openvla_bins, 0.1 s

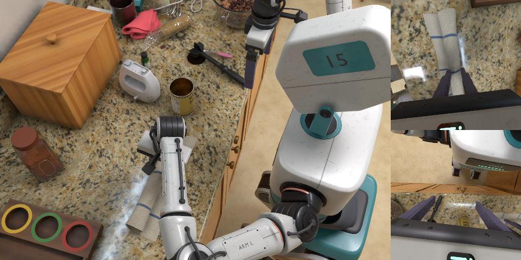R 175 -179 1081, 4 53 85, -42 78 -47, 128. L -104 116 1093, -18 46 87, -92 -38 1, 32. Base. Camera 1946, -4 -53 -85

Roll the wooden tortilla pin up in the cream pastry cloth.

128 128 128 128 128 128 255 140 132 126 128 128 128 63 128 128 128
